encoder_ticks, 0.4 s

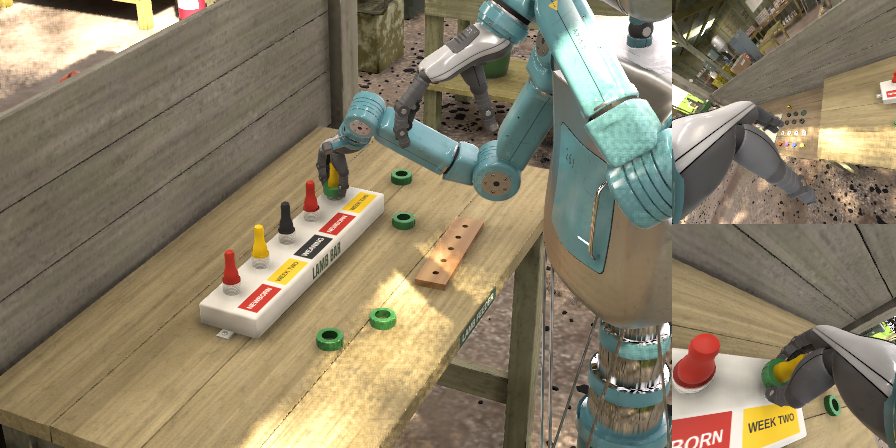R joints 18 14 21 103 -20 -96 48, 424 -512 71, 1 0 -100, 23 -97 0, 39, tips 14 19 124, 24 74 125, 7 74 125. L joints 115 45 -54 100 81 -114 49, 458 251 530, 0 0 -100, -100 0 0, 96, tips 15 12 123, 21 -106 124, 4 -106 125. Torso joints 333. Base. Camera 885 1429 1087, -20 -85 -48, -97 24 -2
2252,2211,2292,3223,1816,955,2593,39,14,19,124,24,74,125,7,74,125,3355,2565,1435,3188,2965,748,2603,96,15,12,123,21,-106,124,4,-106,125,333,0,0,2048

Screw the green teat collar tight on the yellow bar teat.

2465,2144,2327,2968,1527,781,2979,25,17,42,118,23,63,123,6,63,122,3356,2565,1436,3189,2966,747,2604,96,15,12,123,21,-106,124,4,-106,125,333,0,0,2048
